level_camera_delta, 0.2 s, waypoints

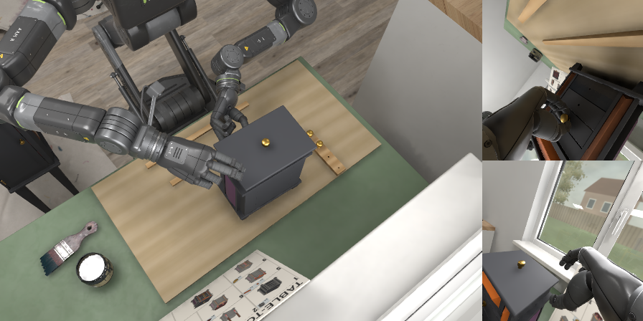R -25 799 361, 61 79 2, 71 -53 -47, 60, tips 15 9 125, 24 84 125, 7 84 126, -10 40 66, -22 39 59. L 17 950 503, 60 -3 -80, 73 -37 57, 11, tips 15 -33 124, 24 -59 126, 6 -59 125, -10 -41 59, -22 -40 54. Base. Camera 1887, 1 90 43, 100 -1 0

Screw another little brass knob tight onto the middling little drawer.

R499500500500500500501t500500500i500500500m500500500r500500500l500500500 L499500500531500455489t500482494i498508497m500507497r500499499l500499498 B500500500
